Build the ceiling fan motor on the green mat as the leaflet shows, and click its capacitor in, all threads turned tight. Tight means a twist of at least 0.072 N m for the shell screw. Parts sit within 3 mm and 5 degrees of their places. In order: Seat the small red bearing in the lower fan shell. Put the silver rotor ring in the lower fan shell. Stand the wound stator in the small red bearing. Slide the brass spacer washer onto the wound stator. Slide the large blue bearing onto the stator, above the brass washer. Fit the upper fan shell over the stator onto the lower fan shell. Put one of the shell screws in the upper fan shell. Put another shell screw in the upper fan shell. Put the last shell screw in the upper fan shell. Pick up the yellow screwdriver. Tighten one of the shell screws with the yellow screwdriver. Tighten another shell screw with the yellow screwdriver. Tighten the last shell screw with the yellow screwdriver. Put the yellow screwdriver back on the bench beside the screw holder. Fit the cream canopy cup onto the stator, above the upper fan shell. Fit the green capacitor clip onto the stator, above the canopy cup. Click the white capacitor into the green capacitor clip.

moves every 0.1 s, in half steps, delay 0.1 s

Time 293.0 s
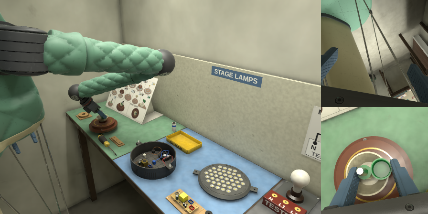C524 R410643550546582536561500421049e498554500 L313669509549574454586450510110e198612446

hold
R504516501
R504512501
R504508499
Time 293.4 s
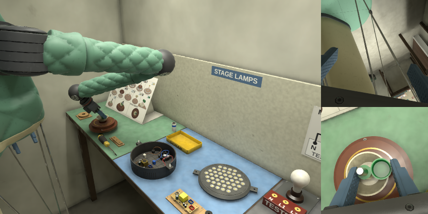C524 R410643551546582535561500421049e499554499 L313669509549574454586450510110e198612446

R504504499498500500512
hold
R504502499500500500500
hold
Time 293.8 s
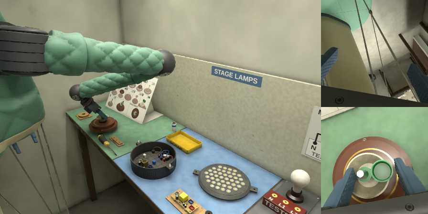C524 R411644551545582534561499421061e499554499 L313669510549574454586450510110e198612446

R499492494
R499488494
R500480498
R500464500
